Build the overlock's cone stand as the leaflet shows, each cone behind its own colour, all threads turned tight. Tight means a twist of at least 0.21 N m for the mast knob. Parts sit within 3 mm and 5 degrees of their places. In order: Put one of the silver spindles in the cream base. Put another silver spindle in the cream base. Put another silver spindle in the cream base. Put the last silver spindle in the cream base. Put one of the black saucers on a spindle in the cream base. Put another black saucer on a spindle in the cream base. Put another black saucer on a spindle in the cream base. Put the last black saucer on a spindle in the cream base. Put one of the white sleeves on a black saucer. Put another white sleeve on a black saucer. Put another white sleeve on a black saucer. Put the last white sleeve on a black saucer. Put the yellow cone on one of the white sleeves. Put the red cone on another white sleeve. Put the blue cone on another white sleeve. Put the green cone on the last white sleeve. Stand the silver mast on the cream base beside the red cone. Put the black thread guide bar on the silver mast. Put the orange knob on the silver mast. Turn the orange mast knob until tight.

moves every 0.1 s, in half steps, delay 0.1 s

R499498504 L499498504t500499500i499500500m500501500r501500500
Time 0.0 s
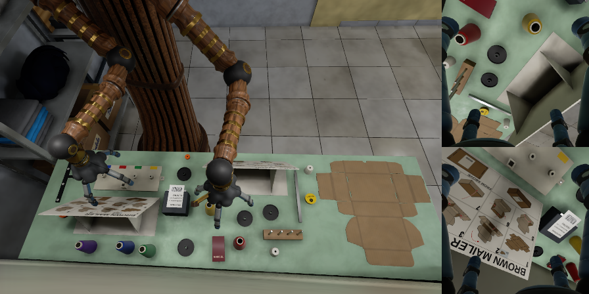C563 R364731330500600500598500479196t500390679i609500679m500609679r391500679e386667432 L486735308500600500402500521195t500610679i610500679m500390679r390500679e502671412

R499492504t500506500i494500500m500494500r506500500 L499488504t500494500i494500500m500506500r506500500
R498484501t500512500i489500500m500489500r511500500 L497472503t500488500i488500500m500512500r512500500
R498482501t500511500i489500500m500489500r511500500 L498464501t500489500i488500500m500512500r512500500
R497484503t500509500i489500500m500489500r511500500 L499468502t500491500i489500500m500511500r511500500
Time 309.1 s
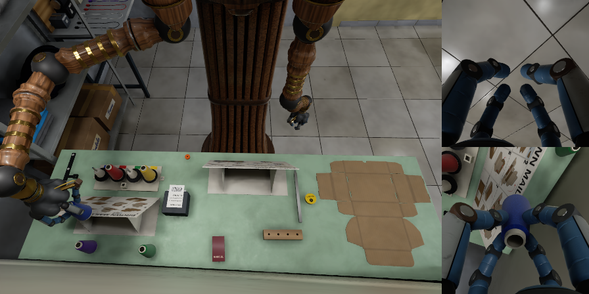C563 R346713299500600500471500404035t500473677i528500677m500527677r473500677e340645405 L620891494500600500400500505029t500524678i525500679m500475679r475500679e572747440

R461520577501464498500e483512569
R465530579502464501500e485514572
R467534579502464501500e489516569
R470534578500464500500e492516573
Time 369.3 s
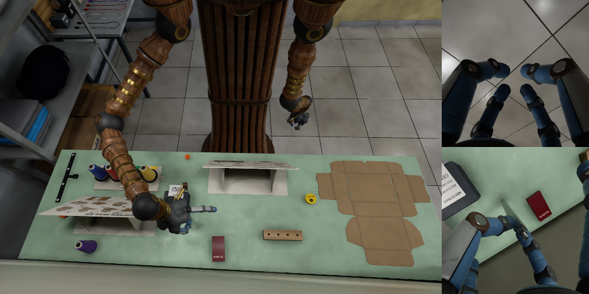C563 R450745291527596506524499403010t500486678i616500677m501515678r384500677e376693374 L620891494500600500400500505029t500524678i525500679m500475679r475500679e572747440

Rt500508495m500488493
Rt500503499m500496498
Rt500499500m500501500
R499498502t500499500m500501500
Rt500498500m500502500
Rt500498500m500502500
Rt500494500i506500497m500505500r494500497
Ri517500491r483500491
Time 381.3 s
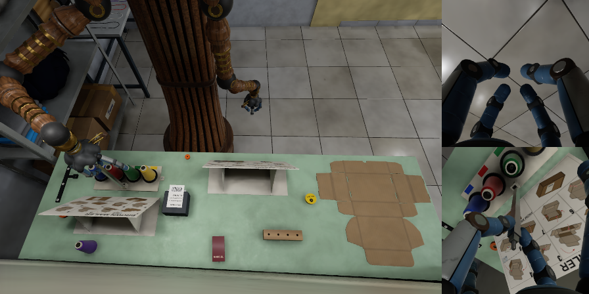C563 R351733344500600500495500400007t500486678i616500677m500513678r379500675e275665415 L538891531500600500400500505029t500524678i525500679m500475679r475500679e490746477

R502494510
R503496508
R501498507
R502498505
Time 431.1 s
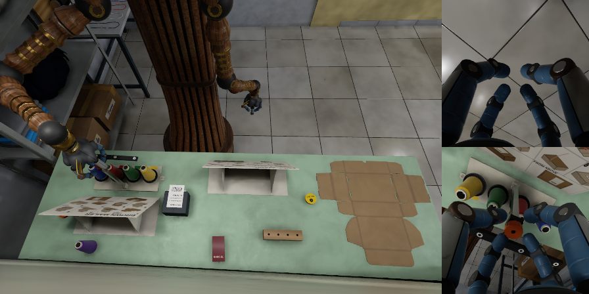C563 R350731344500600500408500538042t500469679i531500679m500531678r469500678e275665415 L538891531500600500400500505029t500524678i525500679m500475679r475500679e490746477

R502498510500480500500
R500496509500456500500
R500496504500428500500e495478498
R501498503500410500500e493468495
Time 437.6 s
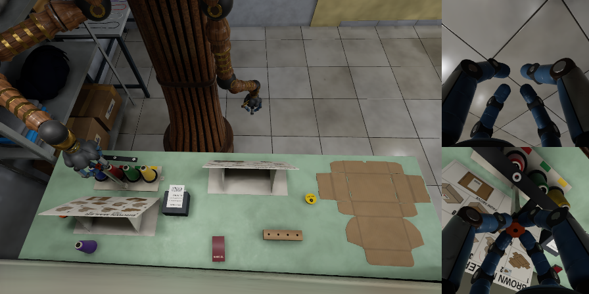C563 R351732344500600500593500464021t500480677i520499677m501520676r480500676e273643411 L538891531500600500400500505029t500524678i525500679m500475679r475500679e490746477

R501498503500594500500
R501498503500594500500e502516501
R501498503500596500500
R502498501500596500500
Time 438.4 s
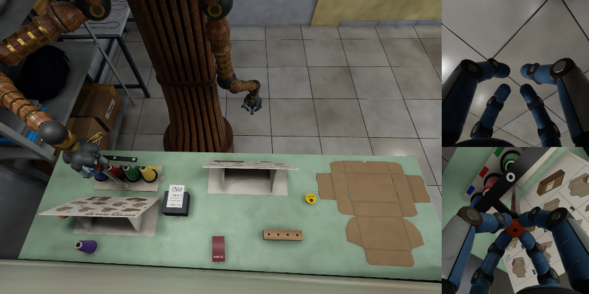C563 R351732344500600500474500403021t500480677i520499677m500520676r480500676e273652413 L538891531500600500400500505029t500524678i525500679m500475679r475500679e491746477

R501496503500594500500
R504498502500594500500e504522502
R501498503500596500500
R502498501499596502500e503524503
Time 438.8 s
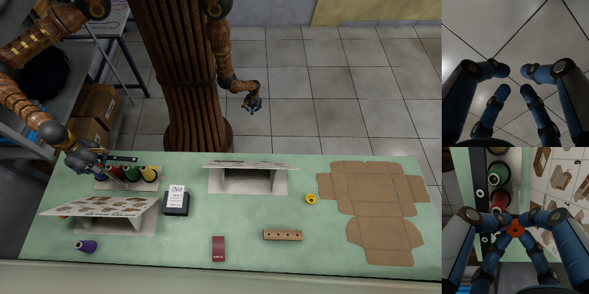C563 R350732344500600500416500446021t500480677i520499677m500520676r480500676e273657414 L538891531500600500400500505029t500524678i525500679m500475679r475500679e491746477

R501498503499594502500
R501496503500594500500e505524502
R501496503500594500500
R502498501500570500500i470503479r529499481
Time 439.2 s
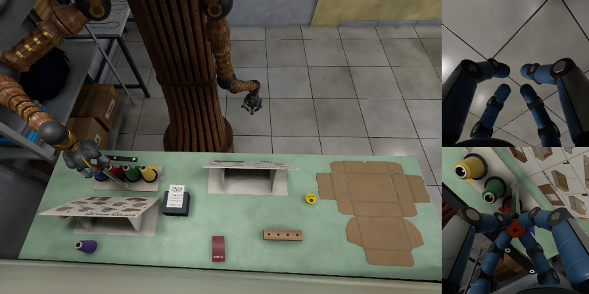C563 R350732344500600500400500508021t500480677i520499677m500520676r480500676e274662415 L538891531500600500400500505029t500524678i525500679m500475679r475500679e491746477

R503498503500530500500
hold
hold
Ri471502480m499474483r527500482
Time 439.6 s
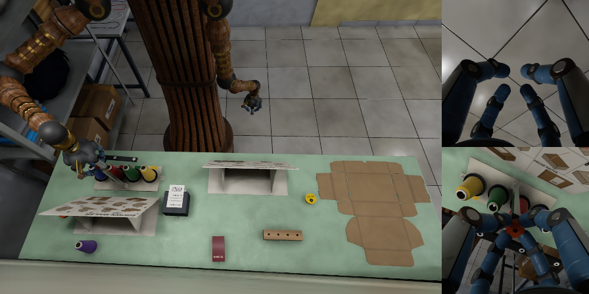C563 R350732344501600501408500538021t500480677i520500677m500521676r479500676e275665415 L538891531500600500400500505029t500524678i525500679m500475679r475500679e490746477

Rt500509495i485501492m499487493r514500493
Rt500499500i499500500m500499500r501500500
Ri501500500m500501500r499500500
Rt500498500i501500500m500501500r499500500
R502498501i502500499m500502499r499500499
Rt500497499i503500499m500503499r498500499
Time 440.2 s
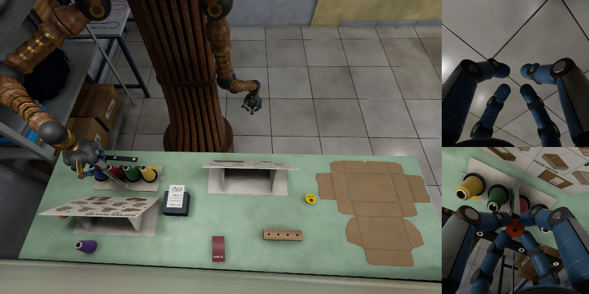C563 R350731344500600500408500538026t500477677i522500677m500523677r477500677e275665415 L538891531500600500400500505029t500524678i525500679m500475679r475500679e490746477

Rt500494500i508500500m500507500r493500500
Rt500493501i507500501m500507502r492500501
Ri506500502r494500502
Rt500497502m500503502
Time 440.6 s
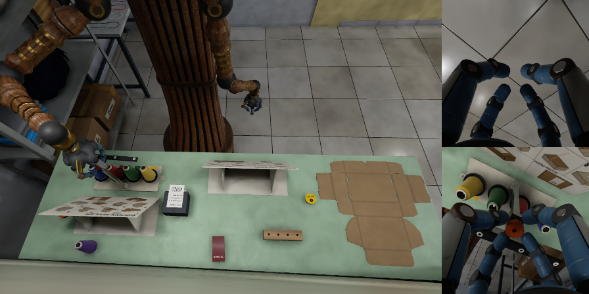C563 R350731344500600500408500538037t500472677i528500677m500528677r472500677e275665415 L538891531500600500400500505029t500524678i525500679m500475679r475500679e490746477

R502498505500492500500t500498501r499500501e499490497
R502498510500476500500
R500498509500450500500i501500500m500501500r499500500
R500498504500424500500e495476496
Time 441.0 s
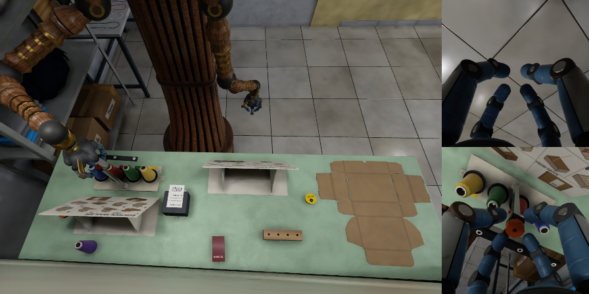C563 R351731345500600500403500525043t500468679i531500678m500531679r469500679e274663415 L538891531500600500400500505029t500524678i525500679m500475679r475500679e491746477

R501498503500410500500
R501498503500406500500e496472494
R501498503500404500500
R502498501500404500500e496470494
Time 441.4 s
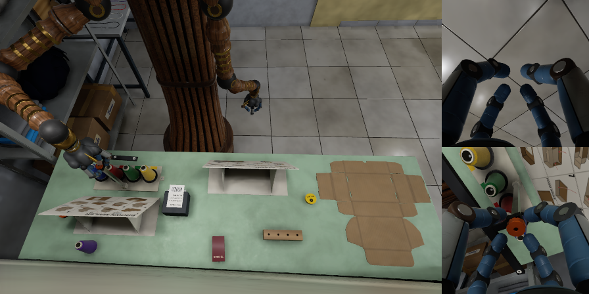C563 R350731345500600500410500457044t500468679i532500678m500532679r468500679e273657414 L538891531500600500400500505029t500524678i525500679m500475679r475500679e491746477

R501498503500406500500
R502498501500406500500
R501500503501404498500e500480496
R501498503501404498500
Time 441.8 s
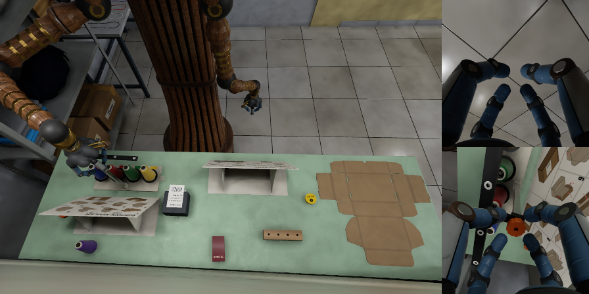C563 R351732345499600500462500407044t500468679i532500678m500532679r468500679e273651413 L538891531500600500400500505029t500524678i525500679m500475679r475500679e491746477

R501496503500406500500e501476494
R504498502500406500500
R502498501500406500500e501476494
R499498502500406500500
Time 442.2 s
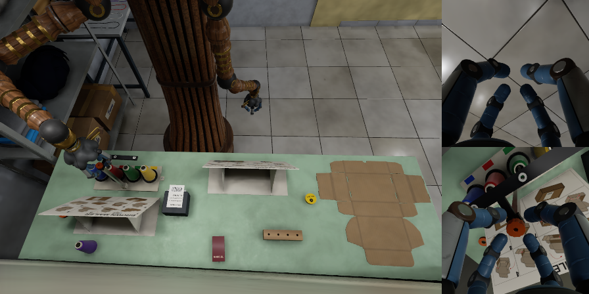C563 R351732345500600500534500406044t500468679i532500678m500532679r468500679e273646412 L538891531500600500400500505029t500524678i525500679m500475679r475500679e491746477

R501498503500406500500
R501498503500406500500e502484495
R501498503500406500500
R501498503500408500500e498482499
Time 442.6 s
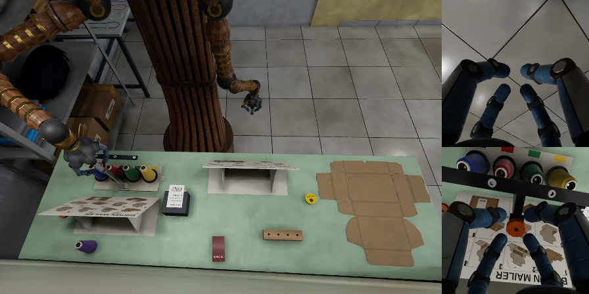C563 R350732345500600500584500445044t500468679i532500678m500532679r468500679e273643411 L538891531500600500400500505029t500524678i525500679m500475679r475500679e491746477

R501498503500410500500
R502498501500410500500e502482495
R502498501500410500500
R501498503500410500500
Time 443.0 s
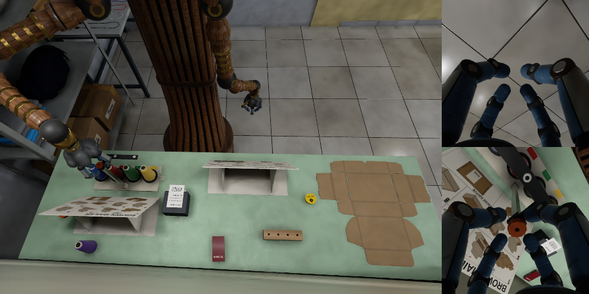C563 R350732345500600500599500513044t500468679i532500678m500532679r468500679e273640411 L538891531500600500400500505029t500524678i525500679m500475679r475500679e491746477

R501498503500410500500e502484496
R501498503500410500500
R502496501498410499500
R501498503498408499500e500490500
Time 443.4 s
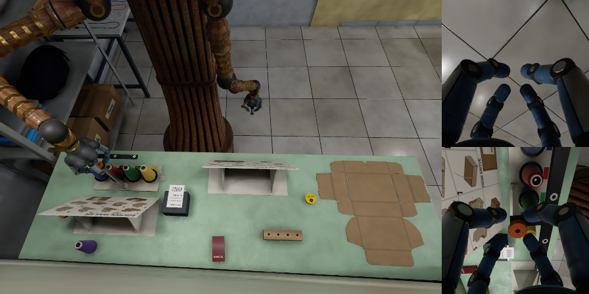C563 R350731345500600500567500574044t500468679i532500678m500532679r468500679e273637410 L538891531500600500400500505029t500524678i525500679m500475679r475500679e491746477

R501498503500408500500
R501498503500410500500e504488495
R502498501500410500500
R501498503500410500500
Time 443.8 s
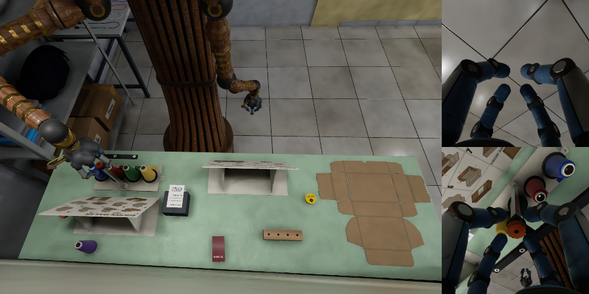C563 R350731345500600500494500600044t500468679i532500678m500532679r468500679e273634410 L538891531500600500400500505029t500524678i525500679m500475679r475500679e491746477

R501498503500410500500e504490495
R501498503500418500500
R502498501500452500500
hold
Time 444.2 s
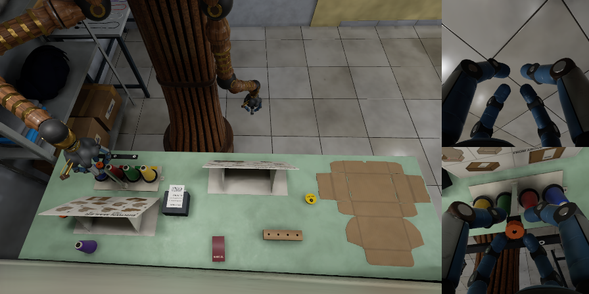C563 R350731345500600500439500579044t500468679i532500678m500532679r468500679e274632409 L538891531500600500400500505029t500524678i525500679m500475679r475500679e490746477

R501498503
hold
hold
R502498505
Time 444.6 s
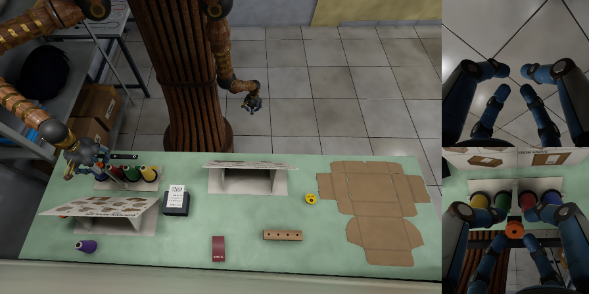C563 R350731345500600500435500576044t500468679i532500678m500532679r468500679e274632409 L538891531500600500400500505029t500524678i525500679m500475679r475500679e490746477

R503498508
R504498506
hold
hold
hold
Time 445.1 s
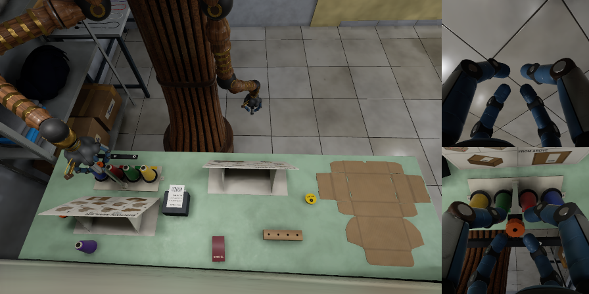C563 R351731346500600500435500576044t500468679i532500678m500532679r468500679e274632409 L538891531500600500400500505029t500524678i525500679m500475679r475500679e490746477

Rt500506500i495500500m500495500r505500500
Rt500512500i489500500m500489500r511500500
Ri489500500m500489500r511500500
Rt500504498i494500497m500494497r506500497
Rt500510494i485500491m500484491r515500491
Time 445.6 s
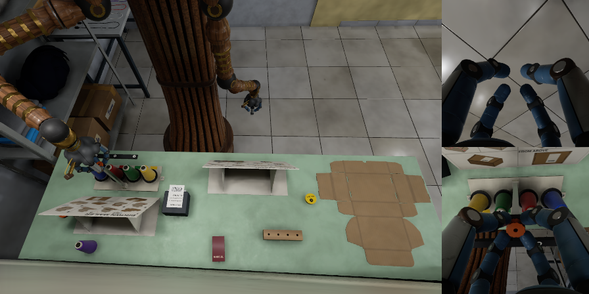C563 R351731346500600500435500576027t500478679i523500679m500524679r477500679e274632409 L538891531500600500400500505029t500524678i525500679m500475679r475500679e490746477

Rt500517489i475500484m500475484r524500485
R501496498500508500500t500521488i471500482m500471482r528501483
R501496494500524500500t500514492i479501488m500479488r520500489
R502498495500548500500t500515491i478501487m499478487r520500488e505502493
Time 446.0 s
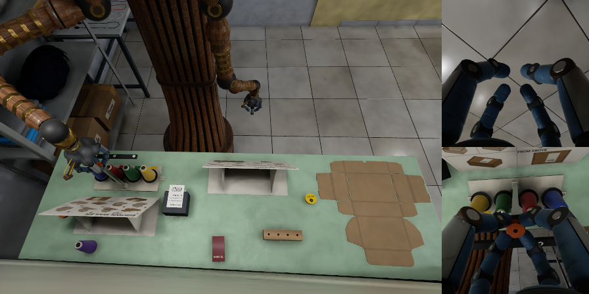C563 R351732345500600500439500579022t500480677i522499677m501522677r480501676e274633409 L538891531500600500400500505029t500524678i525500679m500475679r475500679e490746477

R503498499500574500500t500517490i474502484m498474484r523498486
R502498501500588500500t500521487i469502480m498470480r528498482e499508502
R501496503500590500500
R501496503499590502500m497470480
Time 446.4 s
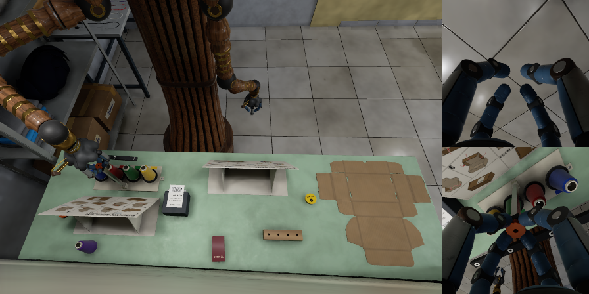C563 R351732344501600500500500600022t500480677i522498677m502521677r480501676e274635409 L538891531500600500400500505029t500524678i525500679m500475679r475500679e490746477

R501498503499590502500i469503480e500508500
R501498503500590500500
R501496503500590500500r527497483e499510502
R501496503500592500500
